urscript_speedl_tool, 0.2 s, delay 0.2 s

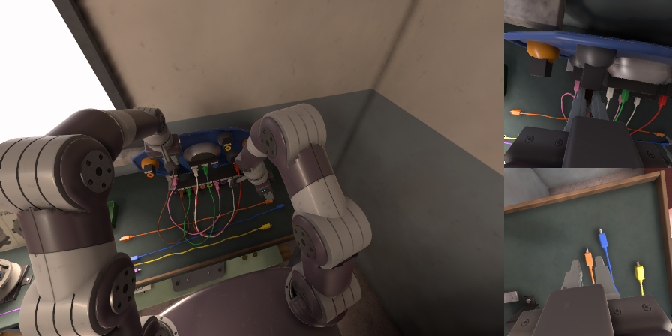R 64 630 429, 33 94 9, 28 -1 -96, 25. L -276 492 474, -10 94 31, 96 1 29, 12. Base. Camera 695, 0 75 67, 100 0 0

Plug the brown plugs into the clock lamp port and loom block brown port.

speedl(in_tool([0.000, -0.004, 0.002, 0.00, 0.00, 0.00]), a=5) # right
rq_move(188) # right
speedl(in_tool([-0.026, 0.001, -0.008, 0.00, 0.00, 0.00]), a=5) # left
rq_move(255) # left
set_base([0.000, 0.000, 0.00])
